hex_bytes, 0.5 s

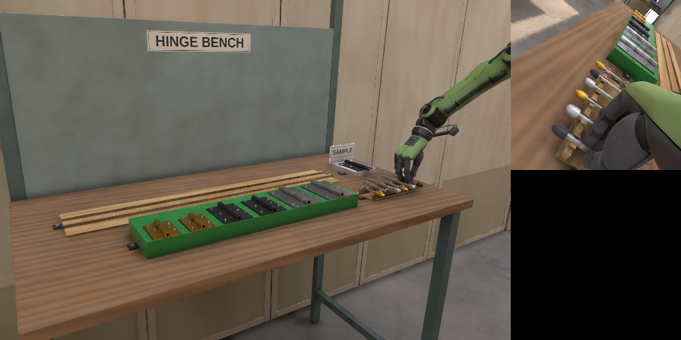R 494 400 1228, 1 100 1, -85 1 -52, 3, tips 15 37 124, 24 55 125, 6 55 125, -10 40 59. Base. Camera 431, 1 29 96, 100 -2 0

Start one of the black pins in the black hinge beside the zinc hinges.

7C986A68A7B18CD88CFFF80080080080080080080080080080080D7EC800800800
